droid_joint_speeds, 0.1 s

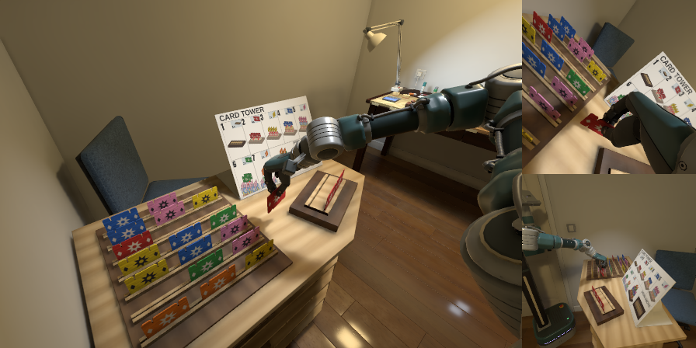R joints 49 111 -66 122 61 -42 50, 391 -473 134, 0 -6 -100, 95 -31 2, 0, tips 15 39 124, 24 51 125, 7 52 125, -10 43 56, -22 41 51. Torso joints 664. Base. Camera 253 30 544, 29 -78 -56, -93 -36 2

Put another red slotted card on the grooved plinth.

[-0.20, 0.34, -0.19, -0.45, 0.80, 0.70, -1.07, 1.00, 0.000, 0.000, 0.000, 0.000, 0.000, 0.000, 0.000, 0.000, 0.000, 0.000, 0.000, 0.000, 0.000, 0.000, 0.000, 0.000, 0.000, 0.000, 0.00]
